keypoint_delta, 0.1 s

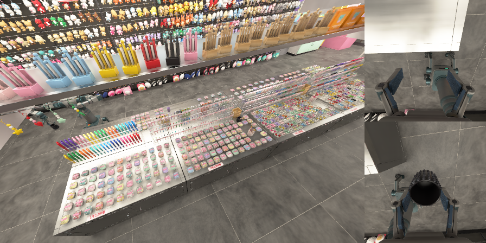R -2047 1259 1222, 0 100 0, -96 0 -27, 65. L -1606 1258 1350, 0 100 0, -96 0 -28, 96. Base. Camera 1488, -5 73 68, 100 6 0

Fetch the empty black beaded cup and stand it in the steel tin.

R500499501494500497508500501 L501500501 B500534501
